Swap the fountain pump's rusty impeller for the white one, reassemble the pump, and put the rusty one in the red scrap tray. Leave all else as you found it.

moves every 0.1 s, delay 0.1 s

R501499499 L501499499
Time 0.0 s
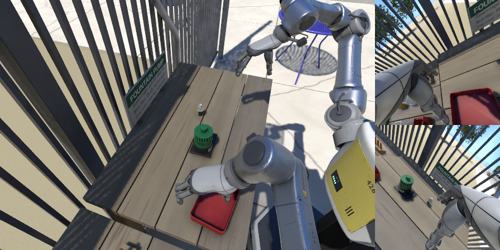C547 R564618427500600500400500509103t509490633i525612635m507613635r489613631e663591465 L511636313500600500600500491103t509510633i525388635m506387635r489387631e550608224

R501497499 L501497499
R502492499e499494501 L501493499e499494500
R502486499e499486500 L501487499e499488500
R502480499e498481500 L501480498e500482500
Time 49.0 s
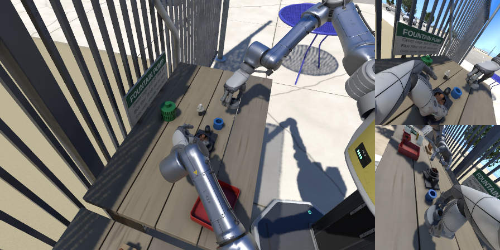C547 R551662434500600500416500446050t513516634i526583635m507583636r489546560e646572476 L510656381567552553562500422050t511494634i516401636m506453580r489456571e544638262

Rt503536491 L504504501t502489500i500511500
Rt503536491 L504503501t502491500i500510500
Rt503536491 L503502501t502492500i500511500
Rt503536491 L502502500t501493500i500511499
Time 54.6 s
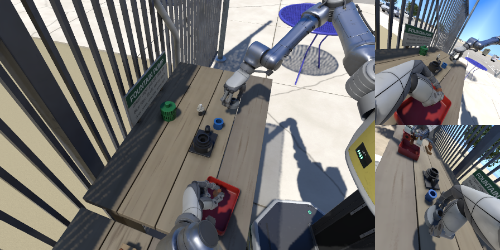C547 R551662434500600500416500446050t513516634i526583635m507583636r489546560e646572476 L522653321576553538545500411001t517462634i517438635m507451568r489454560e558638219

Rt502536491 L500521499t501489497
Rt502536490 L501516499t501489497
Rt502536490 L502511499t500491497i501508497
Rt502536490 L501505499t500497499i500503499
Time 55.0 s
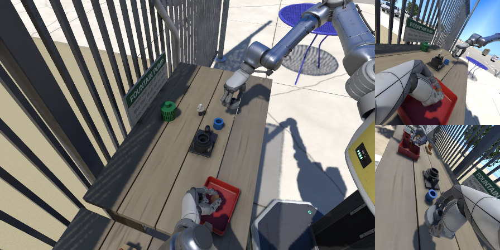C547 R551662434500600500416500446050t513516634i526583635m507583636r489546560e646572476 L521663321576553538545500411001t517462634i517438635m507451568r489454560e559643221

Rt502536491 Lt500501500i500499500
Rt502536491 L501498499
Rt502536491 Lt500501500i500499500
Rt502536490
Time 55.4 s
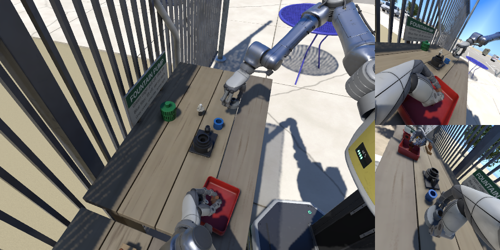C547 R551662434500600500416500446050t513516634i526583635m507583636r489546560e646572476 L522664321576553538545500411003t516463634i517437635m507451568r489454560e559644221

Rt502536490 Lt500503500i500497500
Rt502536490 Lt499506500i499493500m500501503r500501503
Rt502536490 Lt498509500i499490500m500501505r500502506
Rt502536490 Lt499508500i499491500m500501508r500503507
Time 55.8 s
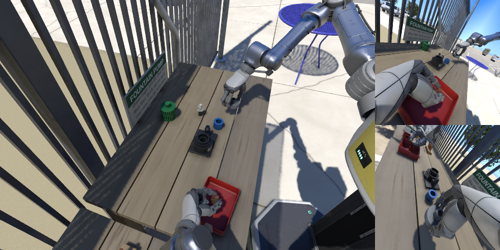C547 R551662434500600500416500446050t513516634i526583635m507583636r489546560e646572476 L522664321576553538545500411008t516467634i517433635m507452568r489454561e559644221

Rt502536491 Lr500501506
Rt502536491 Li500498500m500499504r500500505
Rt502536490 L501497499m500500502
Rt502536490 L501490499m500500502
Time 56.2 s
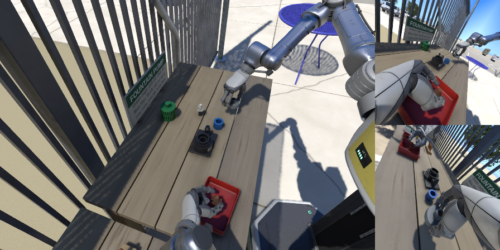C547 R551662434500600500416500446050t513516634i526583635m507583636r489546560e646572476 L522664321576553538545500411019t515474634i516424635m507453576r489457569e559644221

Rt502536490 L501482499m500500502
Rt502536490 L501472502m500500502e493486499
Rt502536490 L500467508e490484503
Rt502536490 L497476522500496500500m499500502e489490510
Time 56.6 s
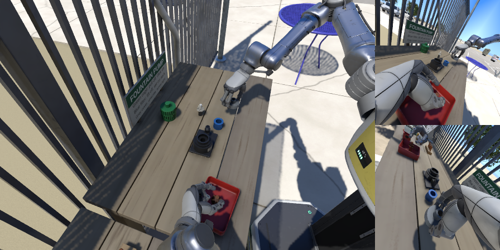C547 R551662434500600500416500446050t513516634i526583635m507583636r489546560e646572476 L522657322576553538545499411020t514474634i516424635m507453579r489456571e558640220

Rt502536490 L496488537501493500500e489497518
Rt502536490 L495496546501492500500m500500501
Rt501536490 L495499551500491500500
Rt501536491 L495501552500491501500
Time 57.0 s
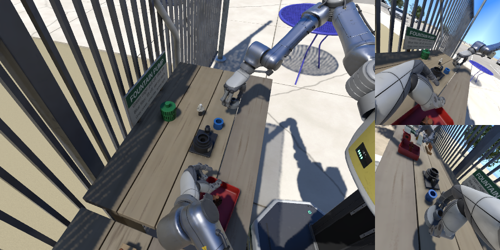C547 R551662434500600500416500446050t513516634i526583635m507583636r489546560e646572476 L519650336573553544552500415020t514474634i517424636m507453580r489456571e553637227

Rt501536491 L495500551500491501500
Rt501536490 L495500551501491500500
Rt501536490 L496500551501491501500
Rt501536490 L495500551500490501500e490497535
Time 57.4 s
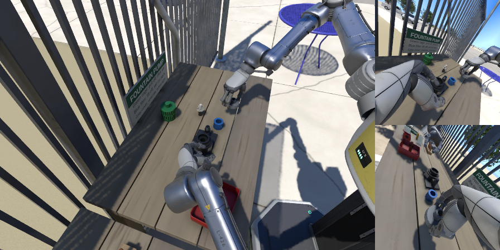C547 R551662434500600500416500446050t513516634i526583635m507583636r489546560e646572476 L516650357567553552561499421020t514474634i516424636m507453580r489456571e547638241

Rt501536490 L495500551500490500500e491496537
Rt501536491 L495500551501491501500e493497540
Rt501536491 L495500552501491501500
Rt501536490 L495500552500490501500
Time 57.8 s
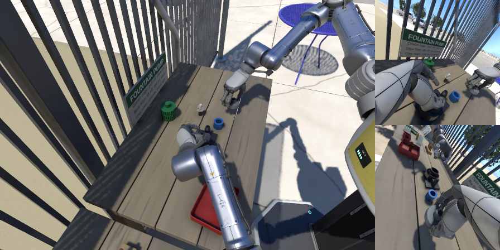C547 R551662434500600500416500446050t513516634i526583635m507583636r489546560e646572476 L512650383560553561572499430020t514474634i516424636m507453580r489456571e543636257

Rt501536490 L495500552500490501500
Rt501536490 L496500551500491501500
Rt501536491 L496501550500491500500
Rt501536491 L496505543500491500500
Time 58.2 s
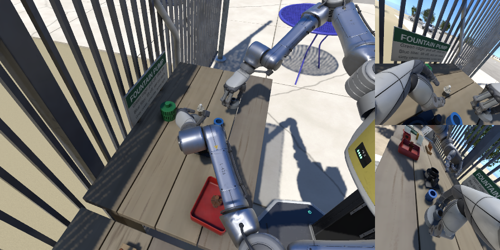C547 R551662434500600500416500446050t513516634i526583635m507583636r489546560e646572476 L509650403552553567579499439020t514474634i516424636m507453580r489456571e543635277

Rt501536490 L497509533501492501500
Rt501536490 L499516519
Rt501536490 L500520508
Rt501536491 L500513501
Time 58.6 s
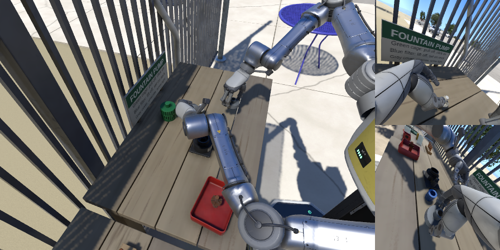C547 R551662435500600500416500446050t513516634i526583635m507583636r489546560e646572476 L507655421545553572585499447020t514474634i516424636m507453580r489456571e547637292

Rt501536491 L501504499
Rt501536490
Rt501536490
Rt501536490 L503500501t501498500i500502500
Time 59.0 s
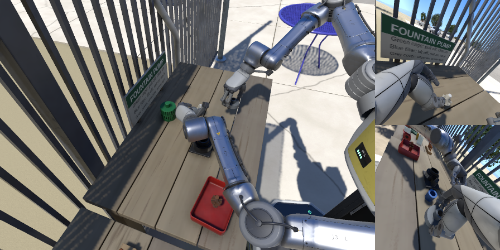C547 R551662434500600500416500446050t513516634i526583635m507583636r489546560e646572476 L506658422544553573585500448020t514474634i516424636m507453580r489456571e548639293

Rt501536491 L508503510t501495500i500505500
Rt501536491 L513506518t501495500i500505500
Rt501536490i498480495 L514507518i500503499m500500499
Rt501536490 L512507515t501493498i501507498m500500497r500500498e506499516
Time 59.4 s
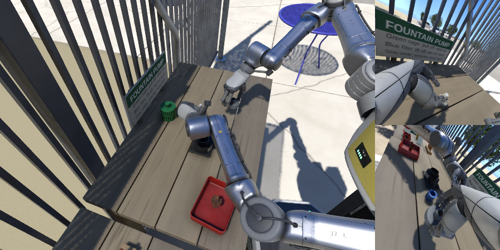C547 R551662434500600500416500446050t513516634i526583635m507583636r489546560e646572476 L508660425545553572585500448015t515471634i517427636m507453580r489456571e550639297

Rt501536490 L509509511t500498500i499503500m499500500r500500501e503495512
Rt501536490 L506509507t500498501i499501501m500500501r500500501e501493509
Rt501536490 L504505503t500499501i500501501e500495506
Rt501536490m500485496 Lt501496500i501504500
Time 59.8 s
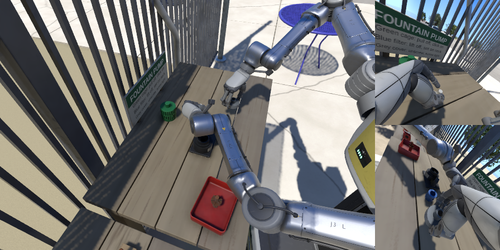C547 R551662434500600500416500446050t513516634i526583635m507583636r489546560e646572476 L513665432544553572585500448008t516467634i516432635m507453580r489456571e551639302

Rt501536490 Lt501495500i501505500
Rt501536490 Lt501495500i500505500
Rt501536490 Lt501496500i500505500
Rt501536490 Lt500498499i500502499
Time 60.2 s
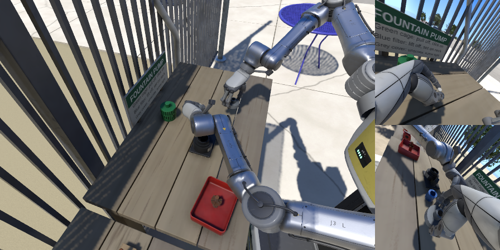C547 R551662434500600500416500446050t513516634i526583635m507583636r489546560e646572476 L513665433544553573585500448001t516462635i517436636m507453580r489456571e551638302

Rt501536490 Lt500494498i501506498m500500499r500500499
Rt501536490 Lt501489496i502510496m500500496r500500497
Rt501536491 Lt501488496i502511496
Rt501536491 Lt501489496m500500497r500500497
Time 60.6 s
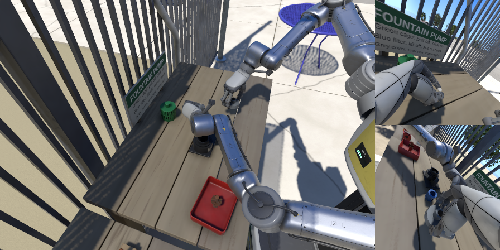C547 R551662434500600500416500446050t513516634i526583635m507583636r489546560e646572476 L513665433544553572585500448000t517462634i517437635m507453579r489456571e551638302

Rt501536490 Lt501489497m500500497r500500497
Rt501536490 Lt501489497m500500497r500500497
Rt501536490 L502498498t501489497m500500497r500500497
Rt501536491 Lt501489497m500500497r500499497
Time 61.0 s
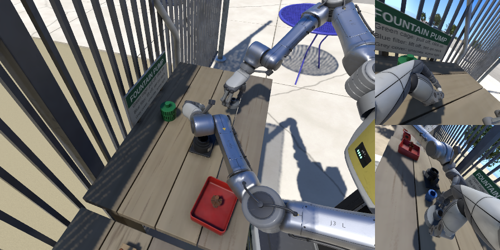C547 R551662434500600500416500446050t513516634i526583635m507583636r489546560e646572476 L513665433544553572585500448000t517461634i518438635m507453575r489456566e551638302

Rt501536491 Lt501489497m500500497r500499497
Rt501536490 Lt501489497m500500497r500499497
Rt501536490 Lt501489496m500500497
Rt501536491 Lt501489496m500499498r500499498
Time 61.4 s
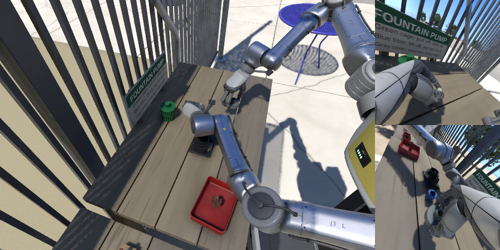C547 R551662434500600500416500446050t513516634i526583635m507583636r489546560e646572476 L513665432544553573585500448000t517461634i518438635m507452570r489455562e551639302

Rt501536491 L502490498t501489496m500499498
Rt501536491 L502478498t500489497r500499499
Rt501536490 L501466495t500489497
Rt501536490 L501457490t500489497
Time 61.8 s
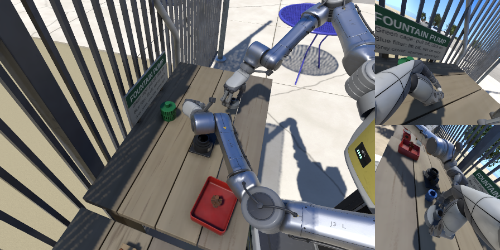C547 R551662434500600500416500446050t513516634i526583635m507583636r489546560e646572476 L513661432544553573585500448000t517461634i518438635m507451568r489454560e550637301

Rt501536490 L501460479500503500500t501489496
Rt501536491 L500471467500508500500t500489496
Rt501536491 L499482457500511500500t500489497e482480463
Rt501536491 L499490452500511500500t500489497e485485461
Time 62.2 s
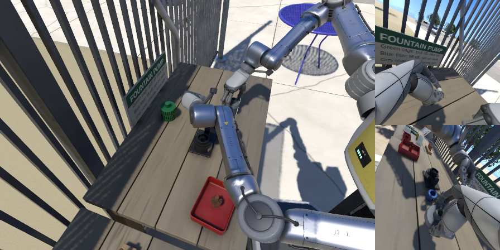C547 R551662435500600500416500446050t513516634i526583635m507583636r489546560e646572476 L513647426546553571584500446000t517461634i518438635m507451568r489454560e544631292

Rt501536490 L500494450500511500500t500489497
Rt501536490 L500494450500512500500t500489496
Rt501536491 L500494451500512500500t500489496
Rt501536491 L500495454500512499500t500489496
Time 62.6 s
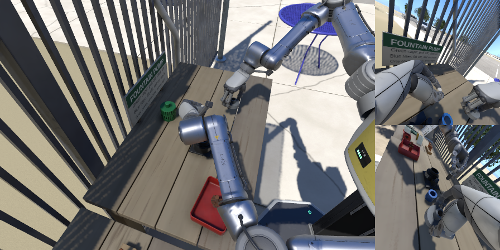C547 R551662434500600500416500446050t513516634i526583635m507583636r489546560e646572476 L513642403558553562573500432000t517461634i518438635m507451568r489454560e540627273

Rt501536491 L499498462500510499500t500489497
Rt501536490 L500502472500507500500t500489497
Rt502536490 L501509482500504500500t500489497
Rt502536491 L501515490t500488496
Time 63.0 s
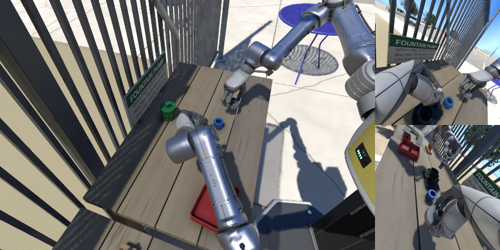C547 R551662434500600500416500446050t513516634i526583635m507583636r489546560e646572476 L513642386565553554563500423000t517461634i518438635m507451568r489454560e540629263

Rt502536491 L501513495t500488496
Rt502536491 L501506498t500489496
Rt502536491 Lt500489497
Rt502536491 Lt500489497
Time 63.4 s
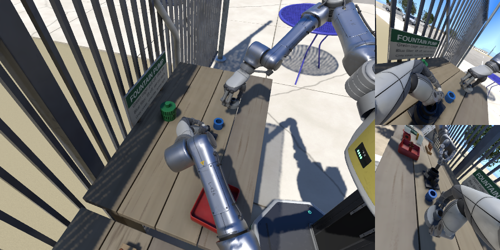C547 R551662434500600500416500446050t513516634i526583635m507583636r489546560e646572476 L514647384566553553562500422000t517461634i518438635m507451568r489454560e541632261

Rt502536491 Lt500489497
Rt502536490 L501502498t500489496
Rt502536490 L501506498t500489496
Rt502536491 L502509498t500489496
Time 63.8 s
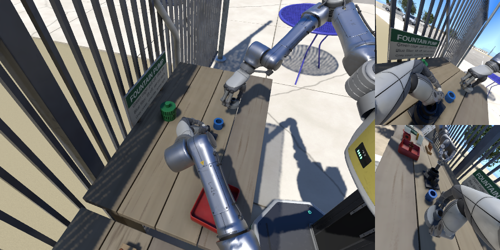C547 R551662434500600500416500446050t513516634i526582635m507583636r489546560e646572476 L514647384566553553562500422000t517461634i518438635m507451568r489454560e541632261

Rt502536491 L502509499t500489497
Rt502536491 L502508499t500489497
Rt502536491 L501506499t500489497
Rt502536491 L501505499t500489496
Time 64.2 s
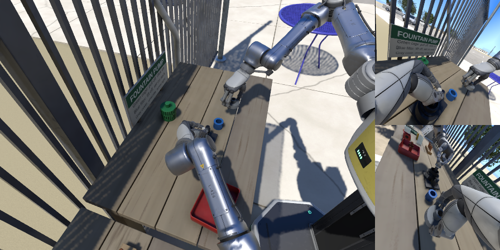C547 R551662434500600500416500446050t513516634i526582635m507583636r489546560e646572476 L514651384566553553562500422000t517461634i518438635m507451568r489454560e542635262

Rt502536491 L501505499t500489496
Rt502536491 L501503499t500489496
Rt502536491 Lt500489497
Rt502536491 L502499499t500489497
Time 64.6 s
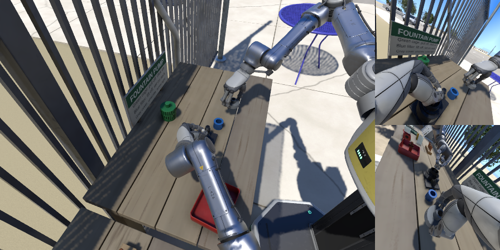C547 R551662434500600500416500446050t513516634i526582635m507583636r489546560e646572476 L514654384566553553562500422000t517461634i518438635m507451568r489454560e543636262

Rt502536491 Lt500489497
Rt502536491 Lt500488496
Rt502536491 L501503498t500488496
Rt502536491 L501510499t500489496
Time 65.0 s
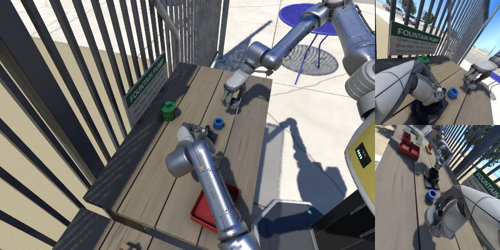C547 R551662434500600500416500446050t513516634i526582635m507583636r489546560e646572476 L514654384566553553562500422000t517461634i518438635m507451568r489454560e543636262

Rt502536491 L502513499t500489496e501504504
Rt502536491 L502513499t500489497
Rt502536491 L500510499t500489497
Rt502536491 L501508499t500489497i501510497
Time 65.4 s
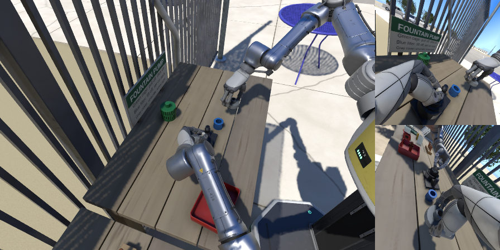C547 R551662434500600500416500446050t513516634i526582635m507583636r489546560e646572476 L514660384567553553562500422000t517461634i518438635m507451568r489454560e544638262

Rt502536491 L501505499t500495499i500505499
Rt502536491 L501501499t500500499i501500500
Rt502536491 Lt500501500i501500500
Rt502536491 Li500499500
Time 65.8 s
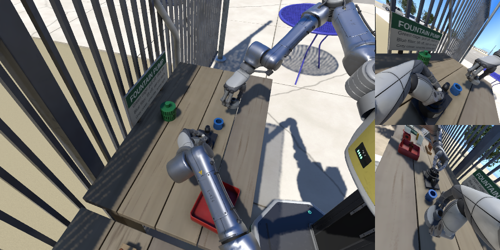C547 R551662434500600500416500446050t513516634i526582635m507583636r489546560e646572476 L514662384566553553562500422001t516462634i517437636m507451567r489454560e544640263

Rt502536491 L501498499t500501500
Rt502536491 L501497498i499498499
Rt502536491 L501495498t499505499i499495499m500500501r500501501
Rt502536491 L501493499t498508500i499491500m500501505r500502505
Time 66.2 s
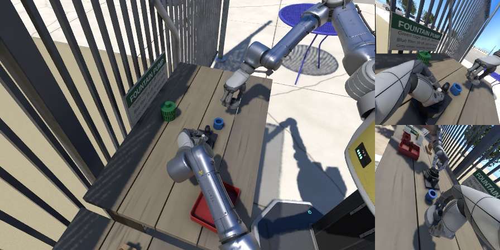C547 R551662434500600500416500446050t513516634i526582635m507583636r489546560e646572476 L514662384566553553562500422003t516463634i517436635m507451567r489454560e544639262

Rt502536491 L501494499t498511500i499489501r500501507
Rt502536491 Lt499509500i500491500m499501507r500501506
Rt502536491 Lt499506500i500495500m499500505r500501506
Rt502536491 Lm500499504
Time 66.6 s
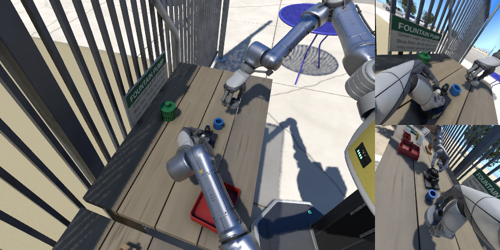C547 R551662434500600500416500446050t513516634i526582635m507583636r489546560e646572476 L514660384566553553562500422020t514474634i516424635m507453573r489455567e544639262

Rt502536491 Li500499500m500501503
Rt502536491 Lt500502500i500497501m500501504r500500501
Rt503536491 Lt498509501i501489502m499500516
Rt503536491 Lt497520502i502478502m498486538
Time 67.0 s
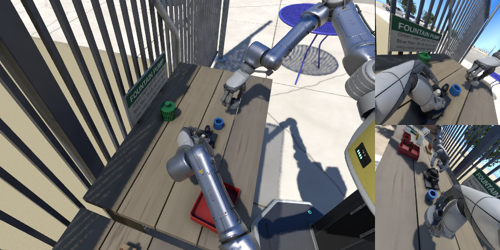C547 R551662434500600500416500446050t513516634i526582635m507583636r489546560e646572476 L514660384566553553562500422023t514477634i516421635m507453578r489456571e544639262

Rt503536491 Lt496527499i505476499m498454550
Rt503536491 Lt497523497i504480497m499443538
Rt503536491 Li507490498m502452515
Rt503536491 Li505493498m502475501
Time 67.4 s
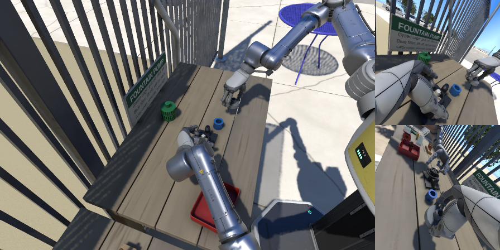C547 R551662434500600500416500446050t513516634i526582635m507583636r489546560e646572476 L514660384566553553562500422075t510501635i520397637m504424629r489456571e544639262

Rt503536491
Rt503536491 Lt500499500i501500500m501499499
R501494499500493500500t503536491 L500504498501500498500t501493501i500505500m501505500
R500485499500482500500t503536491 L498511497503500496500t501494501i500506501m500506501
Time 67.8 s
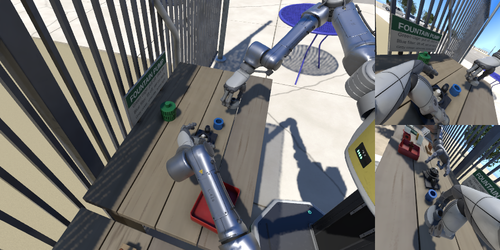C547 R551662434500600500416500446050t513516634i526582635m507583636r489546560e646572476 L514660384566553553562500422103t509510633i526388635m506388635r489456571e544639262

R498479496500471499500t503536491 L498516496505500495500t500494502i500503501m500503501
R494475490500461499500t503536491 L498518496505500494500t500485501i500507501m500507500r500500498
R491475484500455500500t503536491e454491496 L498516497504500494500t500499500i499500500m500500499r500500501
R488482480500452500500t503536491e442490492 L499512498503500496500t499490501i499505501m500506500r500500499
